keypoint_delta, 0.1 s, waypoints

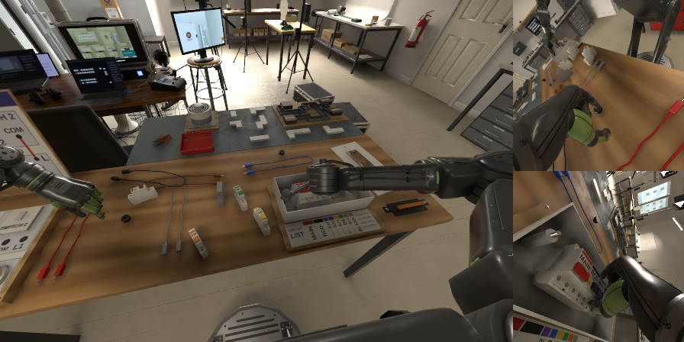R 224 485 390, 52 85 9, -16 -1 99, 25, tips 11 18 124, 14 72 125, 6 45 63, -10 43 56, -22 42 51. L -492 487 281, -1 100 0, -100 -1 9, 28, tips 15 -17 124, 15 -77 125, 6 -44 74, -10 -40 66, -21 -39 60. Camera 562, 0 73 69, 100 0 0

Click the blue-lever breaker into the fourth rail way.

R501498500495501515498502486t505524495i504477494m500500500r500500500l501499501 L500500501496500500505500499t500500500i500500500m500500500r500500499l500500500
